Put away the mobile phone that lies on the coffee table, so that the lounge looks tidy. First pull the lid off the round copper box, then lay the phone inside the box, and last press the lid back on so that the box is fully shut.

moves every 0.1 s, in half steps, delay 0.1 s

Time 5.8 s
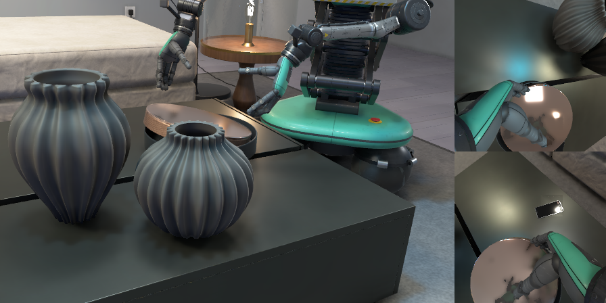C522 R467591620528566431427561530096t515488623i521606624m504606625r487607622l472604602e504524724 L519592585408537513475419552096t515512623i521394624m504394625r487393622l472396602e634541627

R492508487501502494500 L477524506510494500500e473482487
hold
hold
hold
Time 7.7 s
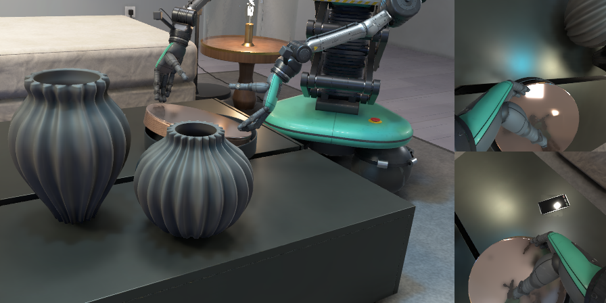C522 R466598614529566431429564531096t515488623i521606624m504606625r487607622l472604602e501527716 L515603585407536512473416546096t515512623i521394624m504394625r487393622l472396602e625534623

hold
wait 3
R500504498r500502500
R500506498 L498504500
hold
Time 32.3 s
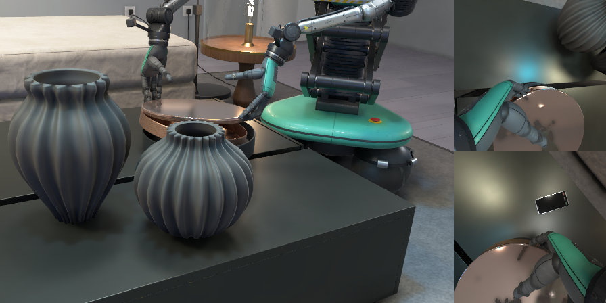C522 R457601615542566437443573539096t515488623i522600626m504626620r488607622l472604602e493523705 L514595584414550509461424552096t515512623i521394624m504394625r488393622l472396602e622525614

Rm500499501
Lm499515502
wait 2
R512498490497500494500 L484494511506502509500
R512494488499500496500 L484492511508502511500r499504502
R512486488502500498500 L483490509510502510500m499516502
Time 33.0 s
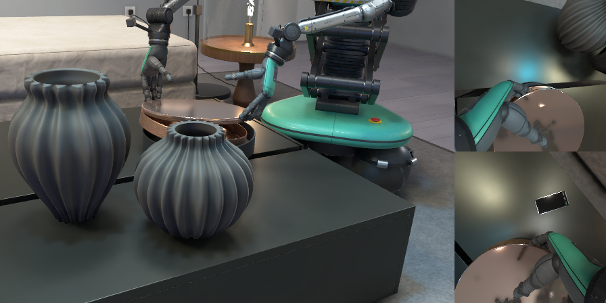C522 R458601615542566437444573539096t515488623i522600626m504624621r488607622l472604602e493523705 L514595584414550509461423551096t515512623i521394624m504393625r488392621l472396602e622525613

R512480486504498497500i498485503 L483486509510502510500r499505502
R510474486504498497500 L483480509512502510500
R510470486506500497500e485478495 L483476509512502510500e502488489
R510472488504500497500 L481476508512502510500r500506501e500488490
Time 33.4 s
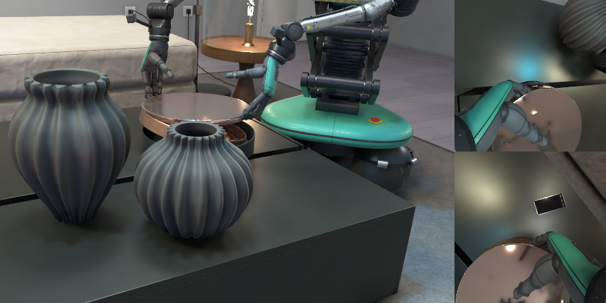C522 R458597614541569441443570542096t515488623i521600626m504624621r488607622l472604602e491521704 L514593583413548511462420547096t515512623i521394624m503393625r487392622l472396602e623525612

R510478488501500496500 L481480510510502510500m500517502
R512492490501500494500i498485503 L482488512
R512496490 L482490512
hold
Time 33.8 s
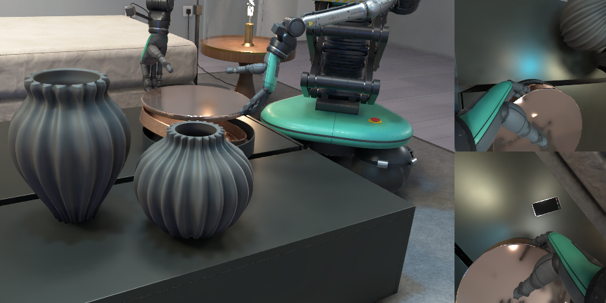C522 R457593613541572443443568545096t515488623i522600626m504624621r488607622l472604602e489518703 L514590582413547513463418544096t515512623i521394624m504393625r487393621l472396602e624523611

hold
R520498486495498495500i498489502r500496501 L492490510
R531494480i499496501r500499500 L503488504503500508500
R547490469495496497500i500501500r500499500 L519484494502498510500m500517502
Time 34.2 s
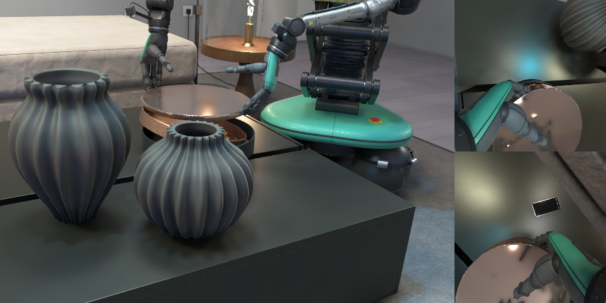C522 R458592613541572444442568545096t515488623i522601626m504624621r488607622l472604602e489517703 L514590582413547513463418544096t515512623i521394624m504393625r487393621l472396602e624523610

R562488460t500498500r500499501 L537480489502496510500
R576490449495494497500t500497499 L558486481501494508500m500516502e576506472
R585496442495490497500i499494502 L571490475501492508500e585504474
R592502436497488494500r499491503 L580496471501492508500m500513502r500502501e590504479
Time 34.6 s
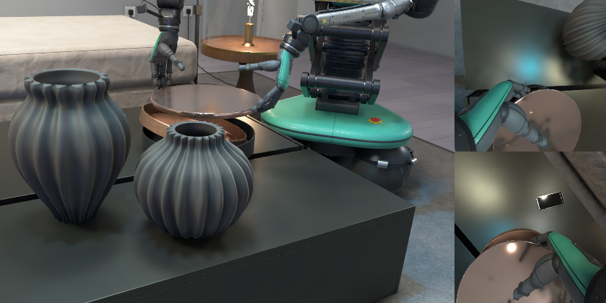C522 R470590605542571444440568542096t515486622i523609623m504624621r488615619l472604602e490520700 L526587577412546509462418543096t515512623i521394624m504397626r487396622l472396602e640525604

R597502431497488494500i499491503r499489503 L584500472501490508500r500501501e593516495
R599504431495488495500i498489504r499488504 L586502472501490508500m499511501e591520508
R601504430495488497500i498489504r500487504 L587504474501488508500r499501501e587514510
R601506432497488496500i498488504r500487504 L584502472501488508500m499511501e583504509
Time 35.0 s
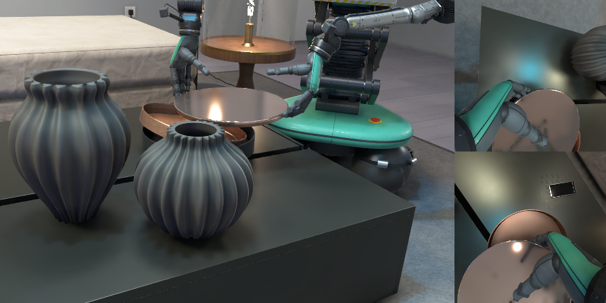C522 R485590595547571447437568537096t515485622i523608624m504624621r488613620l472604602e492525694 L544587571411546503459418540096t515512623i521394624m505396626r488395622l472396602e654527604

R601510432497488494500i498488504r500487504 L584504472501490508500e579510520
R601516432497488494500i498488503r499487503 L584510472501490508500m499512502r500502500
R602518434497488494500i498487503 L582516473501490508500m498512502
R602522436497488494500r500489503 L580518473501490508500
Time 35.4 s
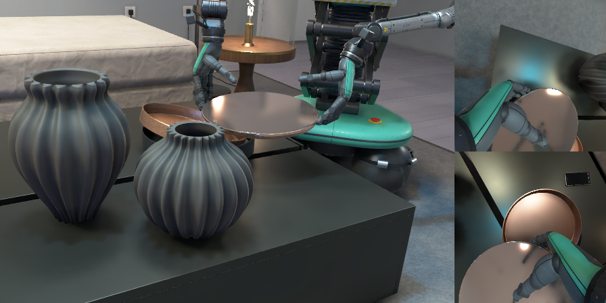C522 R503592582551571451434568531096t515485622i523604625m504624621r488608622l472604602e498532683 L564589563411545495456418537096t515512623i521394624m505394625r487393622l472396602e671529608

R604526436497490494500 L576520474501490508500
R604526436497490494500i498491502 L576522474501490508500r501503501e553486513
R604526436497488494500 L576524474501492508500r501504501e551482511
R601530439497488494500r500493502 L572526472499492508500e543484512
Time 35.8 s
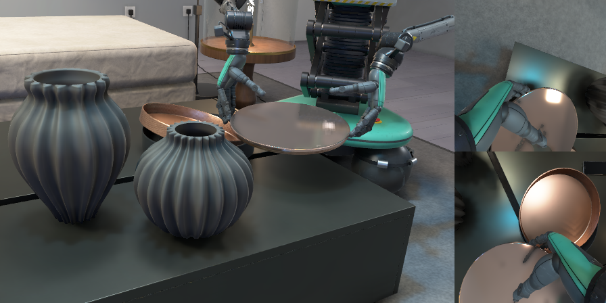C522 R521597570554571455432568526096t515485622i522601626m504624621r488605623l472604602e507537670 L583594556412545487453418534096t515512623i521394624m504392625r487392621l472396602e683527611

R597534443497490494500 L565532476499492508500m498515502e535490514
R585542454499492496500r500494502 L553540480501492508500r501505501e520496510
R574552462499494496500i497492502 L540550484504494509500
R563558468499494496500i497493502r500494501 L528556489502496510500
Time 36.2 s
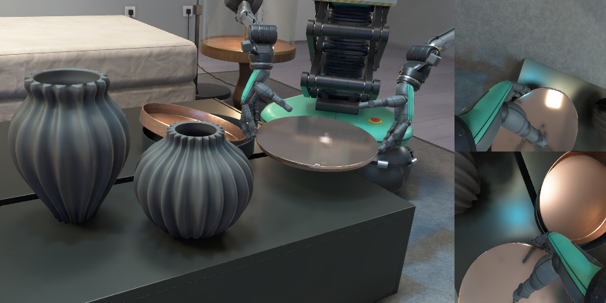C522 R537604560557571459430568521096t515485622i522601626m504624621r487605623l472604602e517539658 L600601550413545481451418531096t515512623i521394624m504393625r487392621l472396602e690525614

R556560473r501495501 L523560492501498508500
R547554477 L513554494501498508500
R540546484499498496500 L503544495501498508500
R528534489 L494534499m499514503
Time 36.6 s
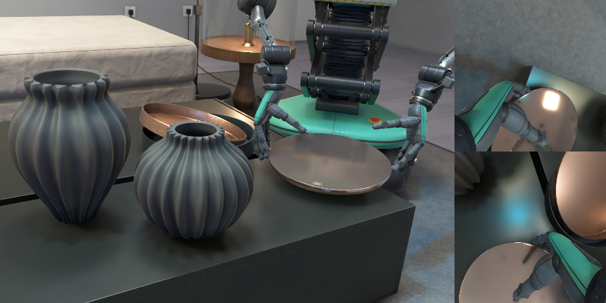C522 R545615555558572462429568519096t515485622i522603625m504624621r488606622l472604602e527539650 L609613547413545480451418529096t515512623i521394624m504394625r488393621l472396602e689527615

R521526494i498490503 L486524503
R517522495499500494500 L480518504
R515520495i498489503 L480516504501500508500e488500492
R515514495 L480512504m498514502e490498492
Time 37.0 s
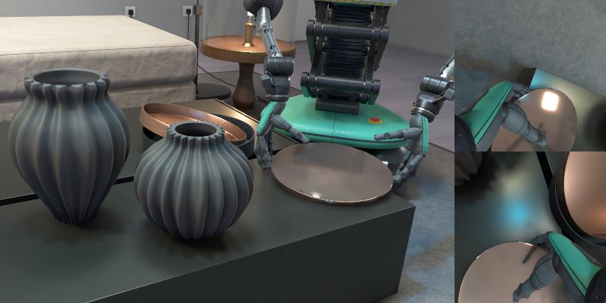C522 R547621554558572462429567519096t515485622i522604625m504624621r488607622l472604602e531538646 L611619547413545479451418528096t515512623i521394624m504394625r488393621l472396602e686529615

R518516497i498488503 L480508502r500504502e493500495
Ri498488503m501503499 L480504502
Rm501504499
R520512496498500490500m501505499
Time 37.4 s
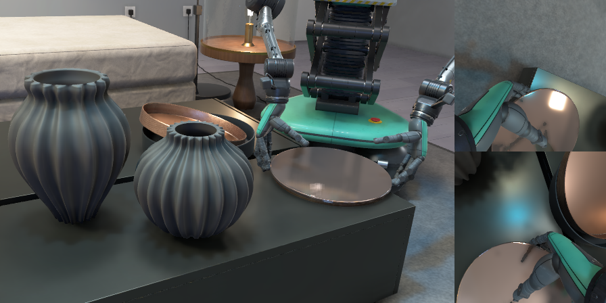C522 R546622554557573463427566520096t515485622i522602625m503621622r488607622l472604602e532537645 L610621547413544479451417528096t515512623i521394624m504394625r487393622l472396602e684529614

Rm501506499 L482498501501502506500
Rm501507498 Lm499512502r501503500
hold
Rm501507498
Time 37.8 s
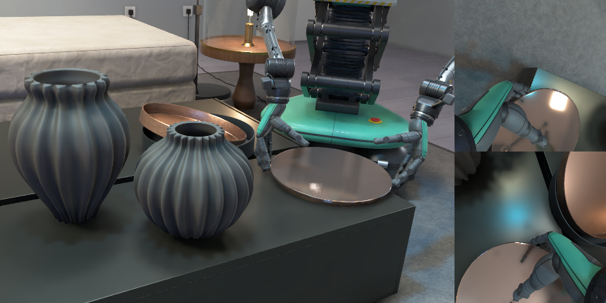C522 R546622554556574463427566520096t515485622i522602625m503621622r488607622l472604602e532537645 L611621547413545479451417528096t515512623i521394624m504395625r487394622l472396602e684529614

R516514497m502508497 L482500503
R514516497 L484502503
R512516498i497488503m502509497 L488502502m499511502
R508516501m502510496r501493501 L492502499r500502501
R502516502 L496502499
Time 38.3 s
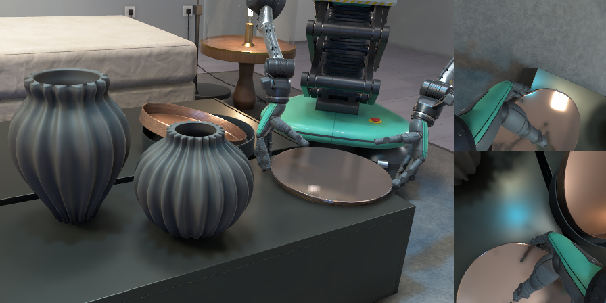C522 R546622554556574463428566521096t515485622i522600626m503621623r488605623l472604602e532537644 L611621547413544479452417528096t515512623i521394624m504395626r488394622l472396602e684529614

R498516502i498490502m503511495r501495501 L498500498
R494514503i498492502m503513495r501497501 L502498498m499509501r500501500
R491510504i499494501m503514494 L508496497501500504500m499507501r500499500
R485508505i499496501m504516493r501500500 L511494494m500505500r500498499
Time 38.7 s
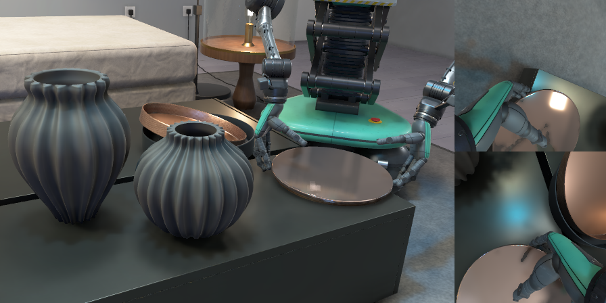C522 R545622554558573463429567520096t515485622i520596627m503618624r488602623l472604602e532537645 L612621547412543480453416528096t515512623i521394624m503399626r488396622l472396602e685529614

R481506506i500499500m504517492r500501500 L511492494m500503500
R483506505i501505499m502517492r499504499 L511496496m501500500
Ri502509498r499504499 Lm501493499r500499500
Ri502510498 Lm501492499
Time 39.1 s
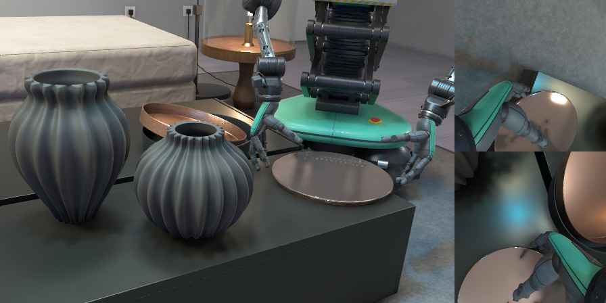C522 R543621554559571462430569519096t515485622i521594628m506626621r488604623l472604602e529538646 L615620546412542479453416527096t515512623i521394624m503401627r488394621l472396602e687528614

Rm499511494
Rm499510494r500501500
Rm498510494
hold
Rm497509495
Rm497508495
Rm497508496
Rm497507496
hold
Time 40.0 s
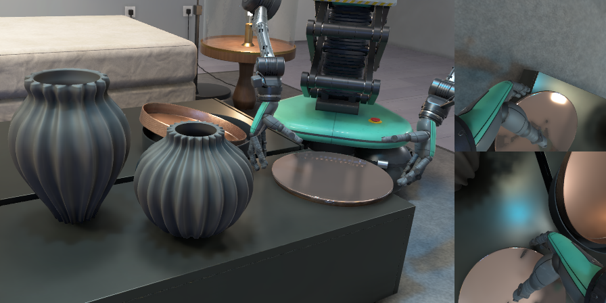C522 R542621554559571462430569519096t515485622i522600626m505627620r488607622l472604602e529538647 L615620546412542480454416527096t515512623i521394624m504394626r488393622l472396602e687528614

R497510505t500511502i499501499m498481504r500497499l500498501 L502500500
R497500505500500502500t500516502i499495499m499472505r500491499l500494503 L500494500498504498500
R499484504499498506500t500517501i499493499m500471504r500489499l500492504e478502514 L498484502493510497500
R496462503498498513500t500514500i500493498r500489500 L497466507489518494500
R495448505499496516500t500512500i500492499m500489500r500488500l501495502 L498454511484526491500
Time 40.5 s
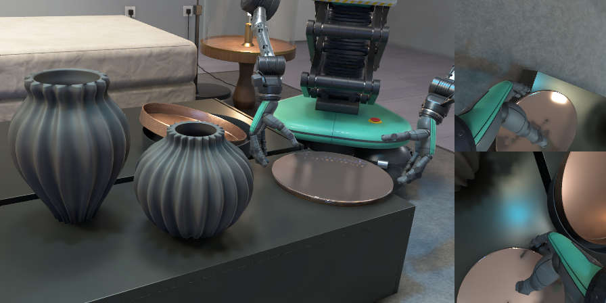C522 R542619555557573462427566518078t515502624i521593626m504597625r488596621l472597606e526538649 L614617546411543482454417532096t515512623i521394624m504394626r488393622l472396602e690526614

R493440507499496518500t500511500i500488500m500487500r500488500l501492503 L494448511482530489500
R491440508499496518500t500509500i500486500m500488500r500488500l500488502 L492450512482530489500
R484448513499496518500t500508500i500487500m500488500r500488500l500485502 L484454515480530490500
R473458519499494516500t500507500i500495500m500488500r500494500l500487500 L477464520480532490500e519474492
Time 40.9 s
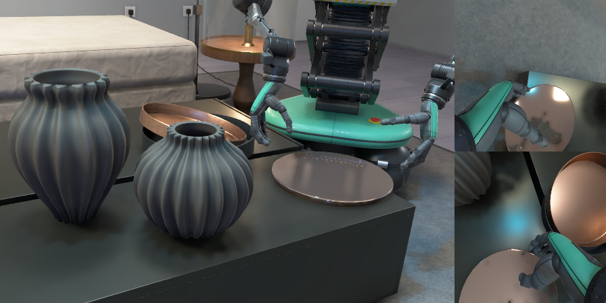C522 R540608557549579463420557516053t515515624i521580625m504584625r488582622l473588609e522539652 L614608549412548493455425549096t515512623i521394624m504394626r488393622l472396602e695522614

R462472527499496514500t500501500i500496500m500495500r500495500l500495500 L470476524482532489500
R455480531499496514500t500501500m500496500r500497500l500497500 L462482523482532489500
R451484533499496514500t500503500m500499500e457490532 L460488526482530489500
R449484534498496513500t501519496i500491498m500495499 L458488526480530490500
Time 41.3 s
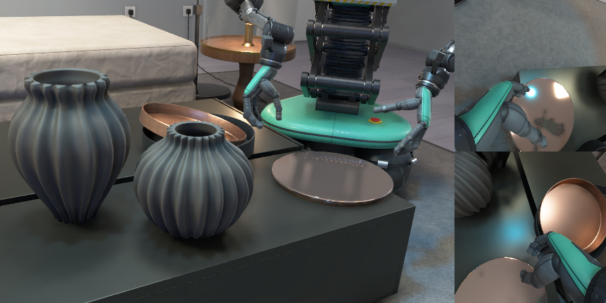C522 R533601562541584464413548513039t515519624i521573625m504574625r488574622l472576609e515538658 L608602554416554506463436568096t515512623i521394624m504394626r488393622l472396602e697519613

R449486534498498513500t500502500i500499500m500499500 L458488528480532490500
R449486534500498512500t501512497i500494499m500495499 L458488528480532490500
R449484534501496514500t499491502i500505501m500501501 L458486528482530489500
R449484534499496514500 L458486528482530489500
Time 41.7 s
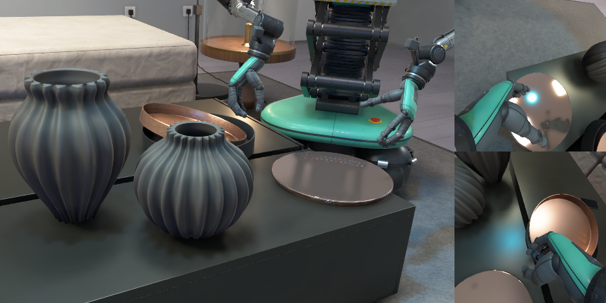C522 R522597569533587464409540511025t516529623i521568624m504571625r488573622l472575609e507536665 L600599560423562515476450583096t515512623i521394624m504394626r488393622l472396602e695519612

R450484536498496513500 L458488528482530489500
R450486536498498513500e461476534 L458488528480532490500
R449486532499498514500 L458490528480530490500
R451490529501496514500 L458492528482530489500e482492481
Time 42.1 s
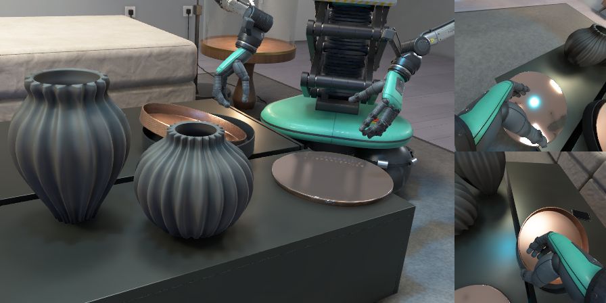C522 R511593576526589463405531508035t515522624i521572625m504572625r488573622l472575609e500532673 L591596566433570522492463593096t515512623i521394624m504394626r488393622l472396602e692520610

R450496528500496512500 L458498526482530489500
R447500524498498513500 L460502524481532487500
R447502522498498513500 L458506526482532489500
R447500522498498513500 L458504524480530490500
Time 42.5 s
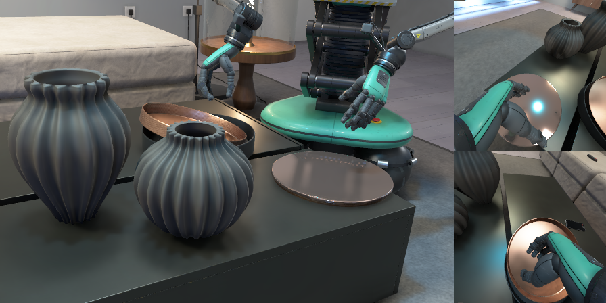C522 R501592582518591463403521506036t515521624i521572625m504572625r488573622l472575609e495528679 L583595571444579526511476596096t515512623i521394624m504394626r488393622l472396602e687520607

R447502522500496512500 L460504526480530490500
R447502522500496512500e475472519 L460504526480530490500
R447502522498498513500e477470518 L460506526482530489500e468492480
R447502522498498513500 L458506526482530489500
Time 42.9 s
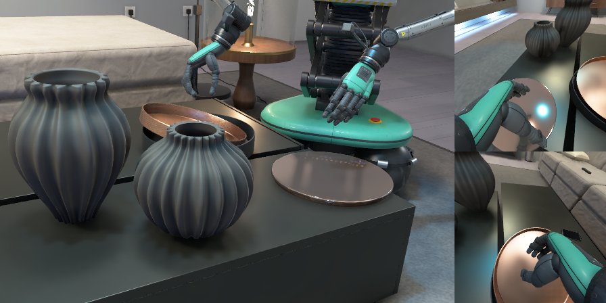C522 R489592586511592463401513503036t515521624i521572625m504572625r488573622l472575609e491524683 L575596577456586525531488594096t515512623i521394624m504394626r488393622l472396602e681521604

R447502522499498514500 L458504526480530490500
R447502522499498514500 L458506528479530488500
R447502522498498513500 L458504528481532487500
R447500522498496513500 L458504528482532489500
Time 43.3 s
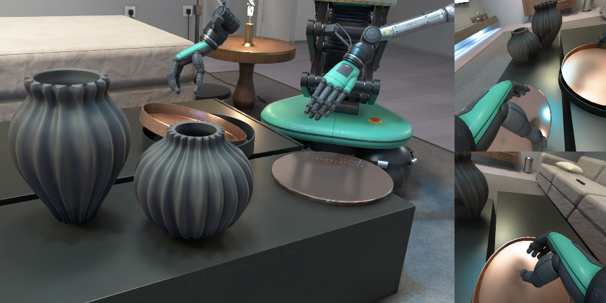C522 R478592591502593462400503502036t515521624i521572625m504572625r488573622l472575609e488520687 L567597582469593521550497586096t515512623i521394624m504394626r488393622l472396602e673520601

R447502522500496512500 L460506528482530489500e458488483
R449502522500498512500 L460506528480530490500e456486484
R455504519500498512500 L460508528480530490500
R462506515498498511500 L461514530480530490500
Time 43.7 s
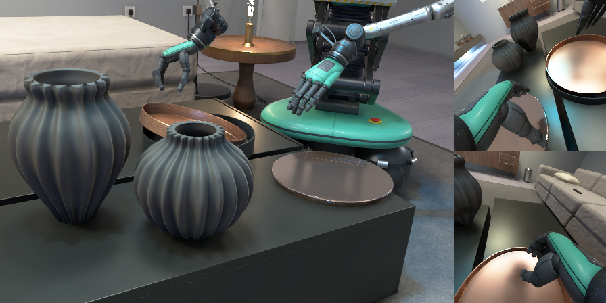C522 R467592595495592462400495500036t515521624i521572625m504572625r488573622l472575609e485516691 L560598587480597514568503573096t515512623i521394624m504394626r488393622l472396602e664519598

R472508511498498511500 L461522532482530489500
R477510508499498508500 L461526534482532489500
R481510508499498508500 L461526534480532490500
R483512507499498508500 L463528533480530490500
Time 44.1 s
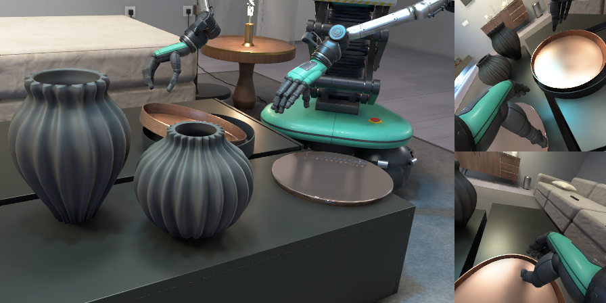C522 R460593597489592461401488498036t515521624i521572625m504572625r488573622l472575609e485515692 L552602593490599504583506555096t515512623i521394624m504394626r488393622l472396602e653519598

R483512507499498508500 L463530533480530490500e442494505
R485510505499500508500 L463530533482530489500
R483510505499500508500 L463528533482530489500
R485512507499498506500 L465530533482530489500
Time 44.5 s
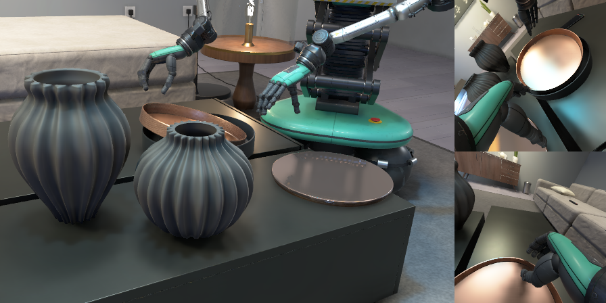C522 R456595599484590461402481497036t515521624i521572625m504572625r488573622l472575609e486516692 L544608600498599490595505532096t515512623i521394624m504394626r488393622l472396602e638519601

R485512507499498506500 L465528533480530490500e453506521
R485510507499498506500 L469526530482526491500e462512523
R489508504499500506500 L478520522486520492500e475512519
R492506503 L486514513491512496500e486508513
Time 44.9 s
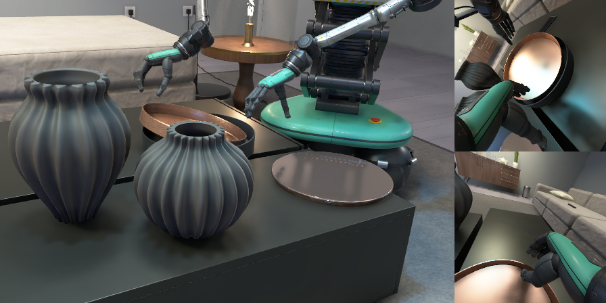C522 R453597600481590460403477496036t515521624i521572625m504572625r488573622l472575609e486516693 L538613605501598478599502514096t515512623i521394624m504394626r488393622l472396602e631521605

L493508507496506499500e495502505
Le500498498
hold
hold
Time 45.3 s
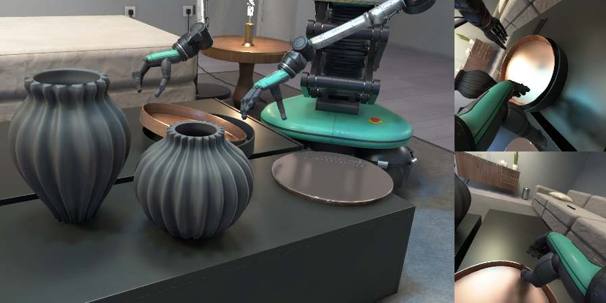C522 R452597600479589460403476496036t515521624i521572625m504572625r488573622l472575609e486517693 L536614607502596474600500508096t515512623i521394624m504394626r488393622l472396602e629522607

R497508496 L496512501
R495516495500498500500 L494524501e497516515
R493526493 L492540503e495528529
R490530492 L490548502502500500500e493534538
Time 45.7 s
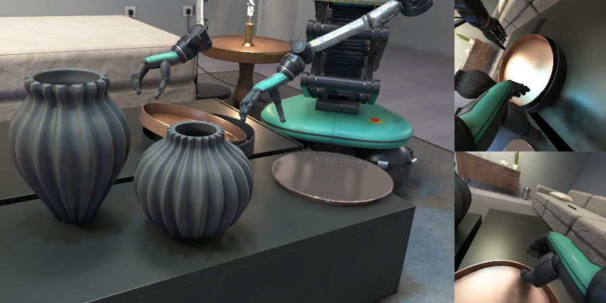C522 R451599600480589460403476495036t515521624i521572625m504572625r488573622l472575609e487518692 L535617607502597474600500508096t515512623i521394624m504394626r488393622l472396602e628524608

R488532492 L490548502e489532541
R491534494498500502500 L492544499500500500500e490528536
R491532496 L494538499e490520532
R493530497 L496534499e489514527
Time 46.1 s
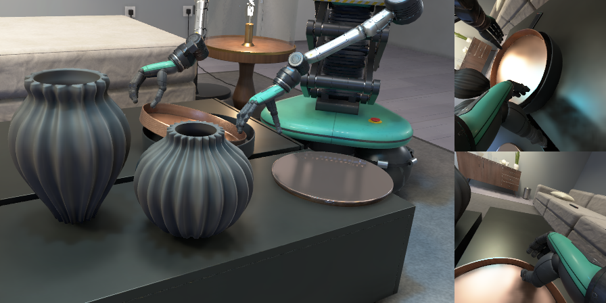C522 R449606598479589459403475495036t515521624i521572625m504572625r488573622l472575609e490522689 L533626607502597475600500507096t515512623i521394624m504394626r488393622l472396602e626531617

R493524497500500500500 L496524499e491508520
R496522501 L498518498e497508515
L498510498
hold
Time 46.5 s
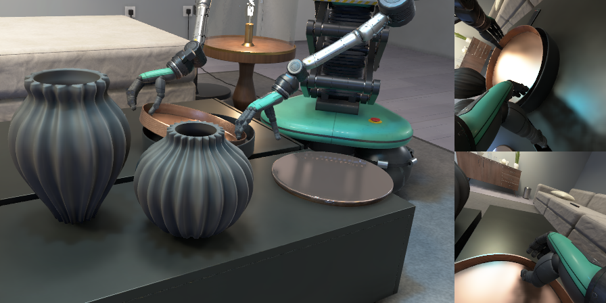C522 R448610598479589459403475495036t515521624i521572625m504572625r488573622l472575609e492526687 L533630607502597475600500507096t515512623i521394624m504394626r488393622l472396602e623533623

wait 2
Rt500504500i500498500m500497500r500497500l500498500 L502504500
Rt500506500i500496500m500495500r500495500l500496500 L504506499
Ri500496500m500495500r500495500l500496500 L506506499e516508497
Rt500505500i500496500m500495500r500495500l500495500 L506504501e518510499
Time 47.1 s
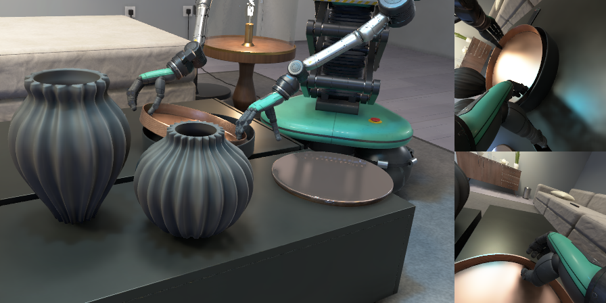C522 R448610598479589459403475495030t515525624i521570625m504569626r488570622l472573609e492526687 L533631607502597474600500507096t515512623i521394624m504394626r488393622l472396602e623534623

Rt500504500i500496500m500495500r500495500l500495500 L506504501e516508499
R500502498t500504500i500496500m500494500r500495500l500495500 L506504499e512506498
Rt501500500i500496500m500494500r500495500l500495500 Le512506498
Rt500499500i500496500m500494500r500495500l500494500 L502504500
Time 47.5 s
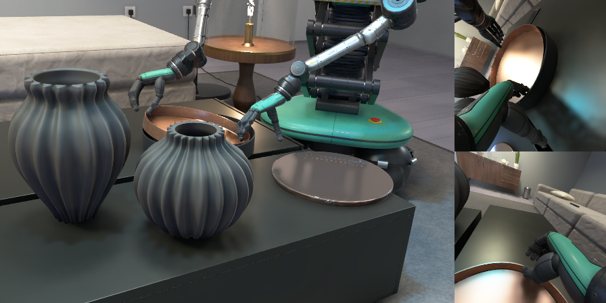C522 R448610597479589459403475495019t515529625i521564625m504561626r488563622l472566609e492526687 L535631607502597474600500507096t515512623i521394624m504394626r488393622l472396602e626536625

Ri500496500m500494500r500495500l500494500 Le510506500
Ri500496500m500494500r500495500l500494500 L502504500
Ri500495500m500494500r500495500l500494500
Ri500495500r500495500l500494500 L502504500e511506502
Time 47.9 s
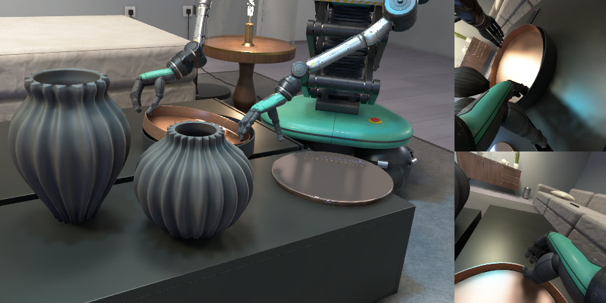C522 R448610597479589459403475495015t515528625i521560625m504555626r488557622l472559609e492526687 L535631607502597474600500507096t515512623i521394624m504394626r488393622l472396602e627537625

R498502500i500495500r500495500 L506506501e515510503
R496502501i500495500 L513506502e521510502
R494502499i500495500l501499500 L514506499e522510500
R494500499t501511498i500497499m500498499 L512506500e520510500
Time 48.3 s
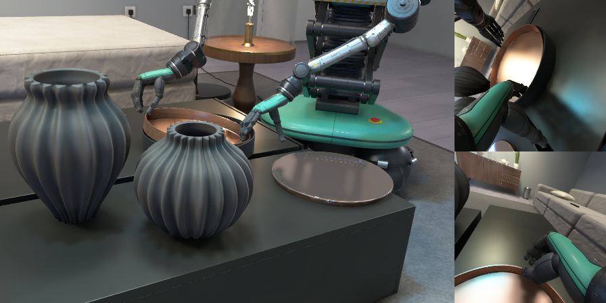C522 R448610598479589459403475495010t515528625i521554626m504551626r488551622l472554609e492526687 L536632607502597474600500507096t515512623i521394624m504394626r488393622l472396602e629539626

Rt500506500i500498500m500500499 Le514506497
Rt500507500 L504506499i500502501
Rt500504500m500501500
Rt500506500 Li500503501
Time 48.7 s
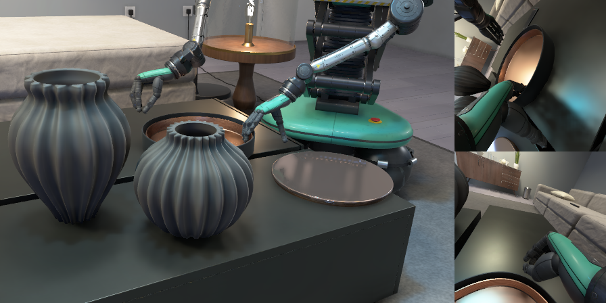C522 R447610597479589459403475495001t515535624i521551626m504550625r488551622l473553610e492526687 L538632607501597474600500507096t515512623i521392623m504394626r488393622l472396602e631540627

R500504500t500501500i500508501m500506501r500506500l500505500
R502508502t500493500i500510499m500511500r500512500l500507500 Li500504502
R505512503t500487500i500515499m500514500r500515500l500511500
R507520505t500484500i500516499m500515500r500516500l500516500 L498504500
